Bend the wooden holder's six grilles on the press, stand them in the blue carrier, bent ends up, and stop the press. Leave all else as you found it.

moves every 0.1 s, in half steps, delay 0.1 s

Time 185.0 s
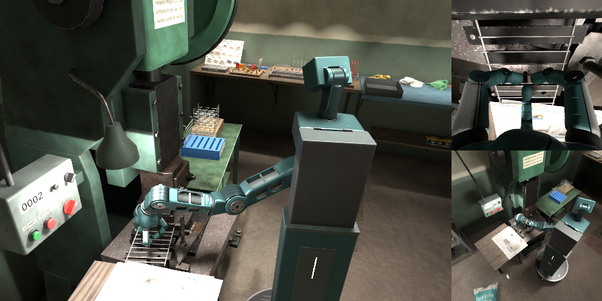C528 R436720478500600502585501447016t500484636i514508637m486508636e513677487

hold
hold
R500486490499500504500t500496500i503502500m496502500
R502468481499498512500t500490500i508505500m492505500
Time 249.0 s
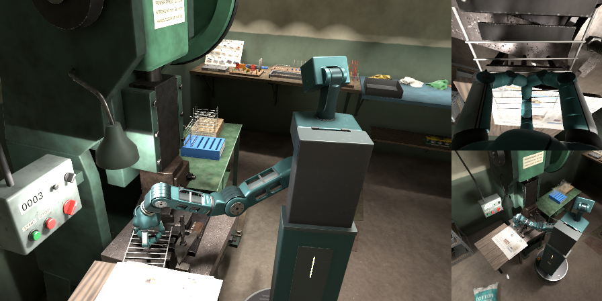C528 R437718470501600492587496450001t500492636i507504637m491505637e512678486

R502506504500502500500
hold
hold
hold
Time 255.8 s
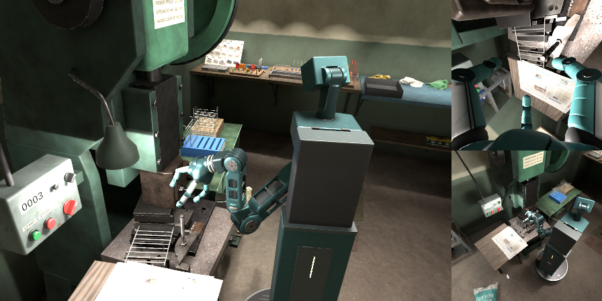C528 R471670485443582495565542437098t500443652i549529652m450529652e525695481

R561502623513546500500
R554512628512550494500
R553526627510550487500
R551540625508550483500
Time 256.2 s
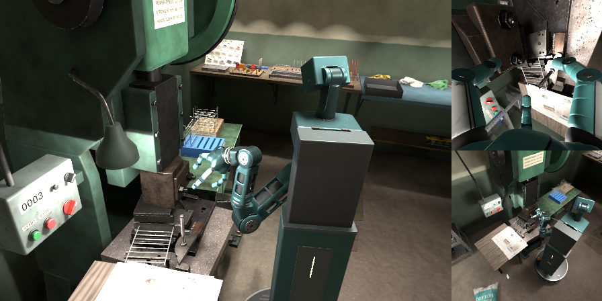C528 R485670511444580519542548423098t500443652i549529652m450529652e525698487

R547554620504546481500
R546562619503542480500
R543568617500540480500
R538574613498536483500
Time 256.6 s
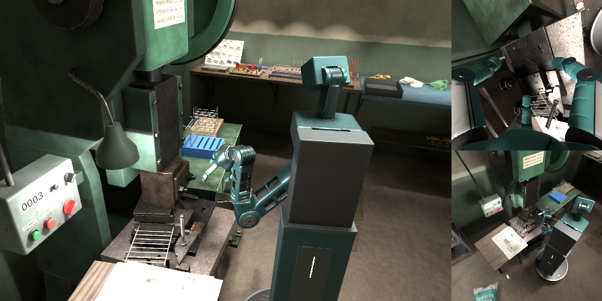C528 R496681538464586537520546414098t500443652i549529652m450529652e528705502

R536578612496534485500
R536578612495532486500
R537580610494530491500
R540582607495528494500
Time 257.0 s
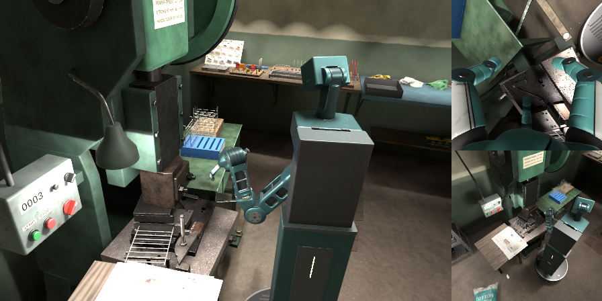C528 R505698563486590541502542409098t500443652i549529652m450529652e539714519

R542584604494528495500
R543586602492528497500
R547588600493526500500
R551590598495524504500
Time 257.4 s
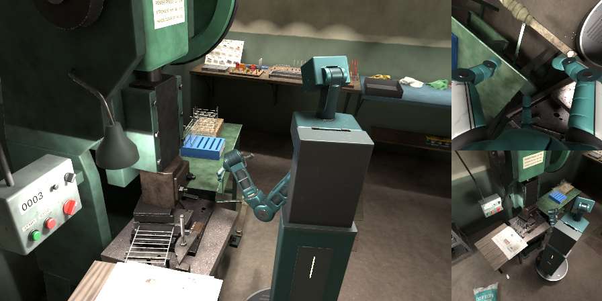C528 R515717586498593537484536408098t500443652i549529652m450529652e551720528

R554592595495524506500
R556592592496524509500
R559594589496524512500
R559596584498522513500
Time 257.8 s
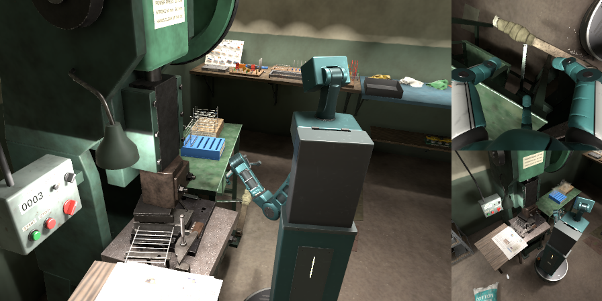C528 R527737606501595532466530411098t500443652i549529652m450529652e562722534

R557598580500522517500
R555600576499522522500
R549600569501520526500
R540594560502518527500
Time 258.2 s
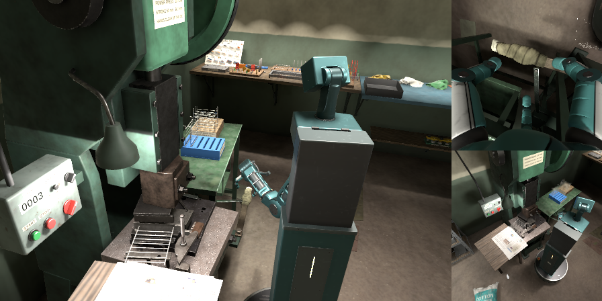C528 R541759623495596529448522418098t500443652i549529652m450529652e569723538

R523570542503514522500
R510544527504508515500
R502520514502504507500
hold
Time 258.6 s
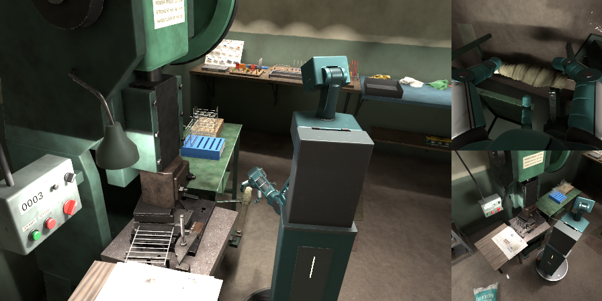C528 R547774632484594531437514424098t500443652i549529652m450529652e572722541

hold
hold
hold
hold
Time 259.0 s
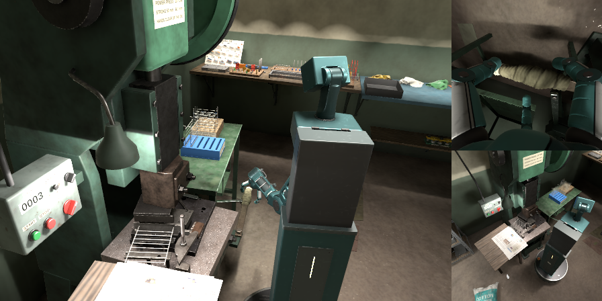C528 R547775634483593532435513425098t500443652i549529652m450529652e572722542

R497500500
hold
hold
hold
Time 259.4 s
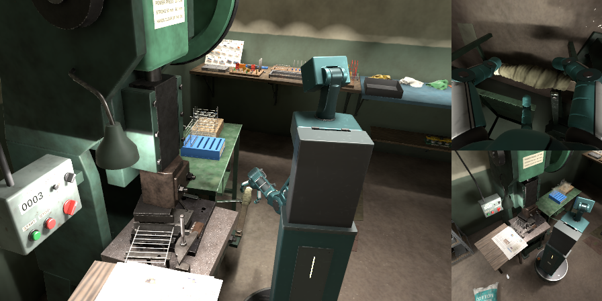C528 R546775634483593532436514425098t500443652i549529652m450529652e572722542

hold
hold
hold
hold
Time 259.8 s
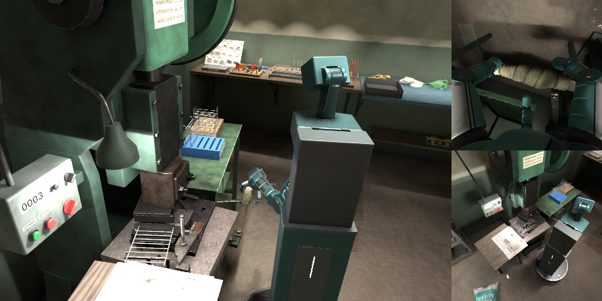C528 R546775634483593532436514425098t500443652i549529652m450529652e572722542

hold
hold
hold
hold
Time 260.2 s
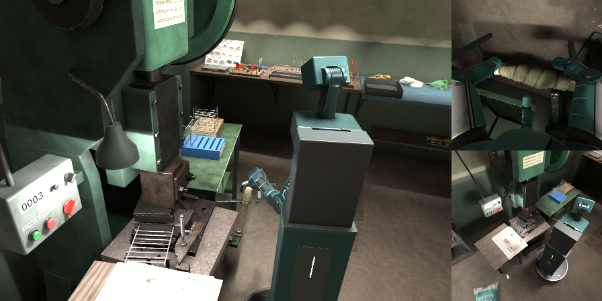C528 R546775634483593532436514425098t500443652i549529652m450529652e572722542

hold
hold
R498516506
R493534512
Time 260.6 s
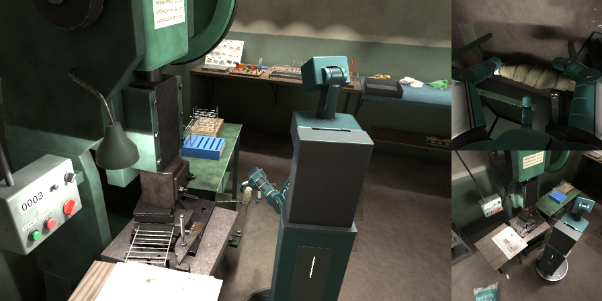C528 R546775634483593532436514425098t500443652i549529652m450529652e572722542

R491552518
R494560521
R520548510
R548526499
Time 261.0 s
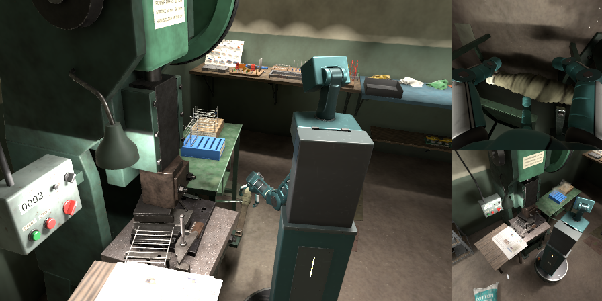C528 R545786637483593531436513425098t500443652i549529652m450529652e570719547

R568512489
R585506483m509495501
R590502480m518490502
R586500479m524486503
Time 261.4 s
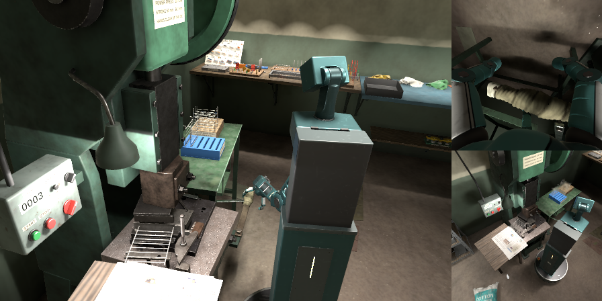C528 R556789637482593532436514425111t500443652i549529652m433539650e575722544

R565500483m529483503
Rm533481502
R491500498m537479501
R451500506m540477500
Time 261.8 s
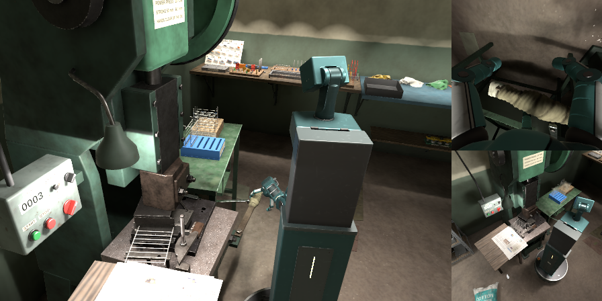C528 R565789635483593532436514425113t500443652i549529652m431540649e579724540

R426500509m540477499
R421496509m537478497
R445472497m533481496
R478446483
